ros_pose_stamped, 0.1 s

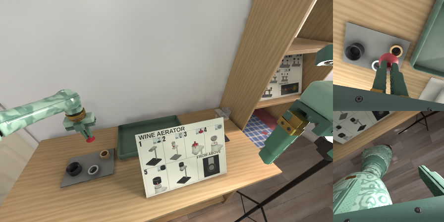R 236 -227 483, 1 0 -100, 0 -100 0, 110. L 532 377 189, 0 2 -100, 33 -94 -2, 9. Base. Camera 122 -1 666, 78 -1 -62, -1 -100 0
right_pose: {position: {x: 0.2359, y: -0.2268, z: 0.4827}, orientation: {x: 1.000, y: 0.000, z: 0.003, w: 0.000}}
right_gripper: {position: 0.1100}
left_pose: {position: {x: 0.5316, y: 0.3773, z: 0.1889}, orientation: {x: -0.986, y: -0.166, z: -0.001, w: 0.008}}
left_gripper: {position: 0.0086}
base: {forward: 0.0000, left: 0.0000, turn_left: 0.000}

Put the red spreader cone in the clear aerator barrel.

right_pose: {position: {x: 0.2360, y: -0.2272, z: 0.4827}, orientation: {x: 1.000, y: 0.000, z: 0.003, w: 0.000}}
left_pose: {position: {x: 0.5489, y: 0.3559, z: 0.2354}, orientation: {x: -0.986, y: -0.166, z: 0.001, w: 0.008}}
left_gripper: {position: 0.0058}
base: {forward: -0.0001, left: 0.0001, turn_left: 0.000}
